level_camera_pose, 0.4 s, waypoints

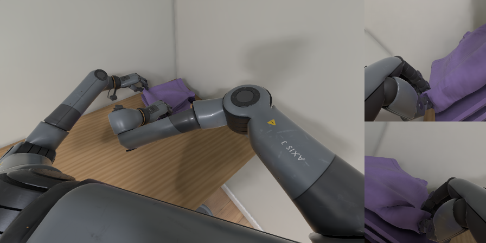R -90 438 386, 19 91 36, 70 -39 60, 2, tips 15 43 121, 25 61 125, 6 62 125, -13 54 121. L -218 435 575, 38 85 36, -72 51 -46, 0, tips 16 -43 122, 25 -59 125, 6 -60 125, -13 -52 121. Base. Head 14 52. Camera 516, 0 79 61, 100 0 0
R477610346519591536570461560002t500500500i500500500m500500500r500500500 L445609394538585536428551454000t500500500i500500500m500500500r500500500 B500500500 E500500

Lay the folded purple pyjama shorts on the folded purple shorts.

R476612346523590536569458559000t508530483i498477490m500487494 L444611393542582538431556455000t506468481i498525489m500513494
